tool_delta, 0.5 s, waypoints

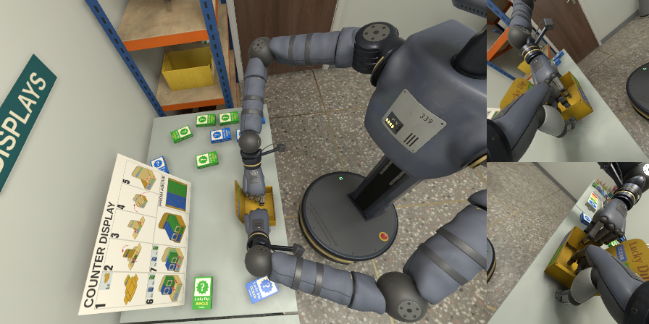R -26 814 320, 0 100 -1, 7 -1 -100, 39, tips 15 10 125, 15 84 125, 6 44 74, -9 41 66, -22 39 59. L -19 790 206, -1 98 18, 4 18 -98, 8, tips 16 -32 123, 16 -67 125, 6 -43 70, -10 -41 62, -21 -39 56. Base. Camera 829, -9 87 49, 99 11 0

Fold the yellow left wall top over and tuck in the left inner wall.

R500498507502500500502t500501499i500503500m500499500r499499499l501500500 L499502501500500500492t500495499i501510498m500500499r500500499l501501501 B500500500
